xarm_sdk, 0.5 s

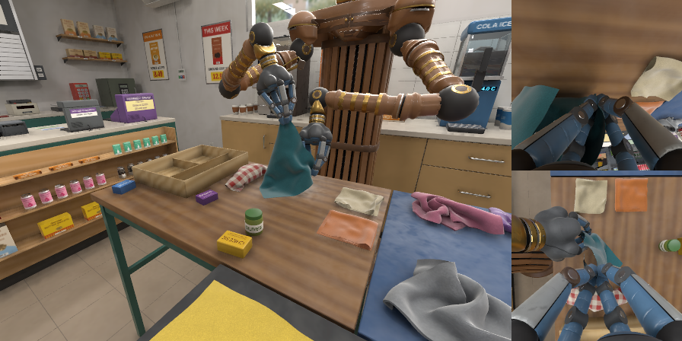R 631 -50 272, 0 34 -94, 71 -66 -24, 1, tips 0 -11 182, 11 1 181, 0 9 183, -10 -2 184. L 589 47 78, 43 12 -89, -70 67 -25, 2, tips 0 10 181, 9 -2 183, -1 -11 183, -11 1 181. Base. Camera 1377 333 391, -77 -53 -36, -56 83 -2
right.set_servo_cartesian([631.0, -49.8, 271.5, -165.6, -14.0, 43.5])
right.set_gripper_position(2)
right.move_thumb(0.0, -10.9, 181.7)
right.move_index(11.2, 0.7, 181.2)
right.move_middle(0.5, 9.2, 183.3)
right.move_ring(-10.2, -2.5, 183.8)
left.set_servo_cartesian([588.9, 46.9, 77.7, -164.6, 22.1, -127.8])
left.set_gripper_position(9)
left.move_thumb(0.0, 10.4, 181.4)
left.move_index(8.8, -2.0, 183.0)
left.move_middle(-1.0, -11.2, 182.9)
left.move_ring(-10.9, 1.2, 180.6)
base.move(0.0, 0.0, 0.0)

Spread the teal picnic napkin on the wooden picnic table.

right.set_servo_cartesian([640.2, -59.5, 271.9, -165.5, -14.2, 43.5])
right.set_gripper_position(0)
right.move_thumb(0.0, 11.3, 168.4)
right.move_index(-16.4, -0.3, 163.2)
right.move_middle(-0.3, -22.8, 164.9)
right.move_ring(23.7, -0.2, 163.7)
left.set_servo_cartesian([595.8, 64.6, 95.5, -170.5, 19.7, -145.1])
left.set_gripper_position(0)
left.move_thumb(0.0, -10.5, 168.9)
left.move_index(-23.1, 0.3, 164.1)
left.move_middle(0.2, 18.7, 163.8)
left.move_ring(16.2, 0.3, 163.5)
